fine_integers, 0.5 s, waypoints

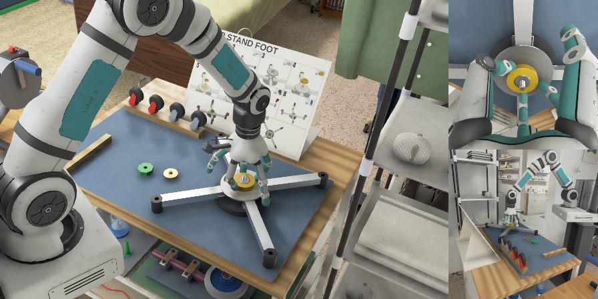R 572 45 77, 1 0 -100, 97 26 1, 55, tips 0 -34 145, 89 -29 145, 21 28 146, -22 31 146, -89 -29 145. Base. Camera -55 -645 908, 49 61 -62, 80 -60 5
57223,4456,7708,19087,24890,106,5522,0,-3429,14528,8929,-2868,14485,2082,2805,14576,-2179,3066,14616,-8932,-2918,14477,0,0,0

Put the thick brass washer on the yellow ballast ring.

54094,9382,11074,16374,26840,199,5519,0,-3479,14598,10529,-3368,13585,2107,2861,14571,-2078,2951,14614,-10532,-3418,13577,-6,2,0
